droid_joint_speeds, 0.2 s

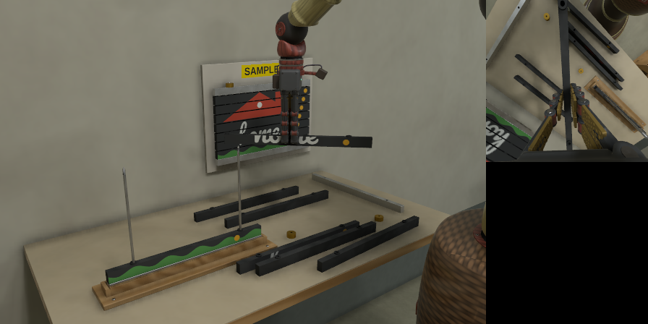R joints 16 20 14 90 0 55 -41, 618 -167 271, 1 -1 -100, -43 90 -1, 14. Torso joints 209. Base. Camera 20 820 538, 59 -76 -29, -80 -61 -2

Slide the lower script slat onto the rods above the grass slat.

[-0.35, -0.15, -0.05, 0.04, 0.00, 0.17, -0.31, 1.00, 0.000, 0.000, 0.000, 0.00]
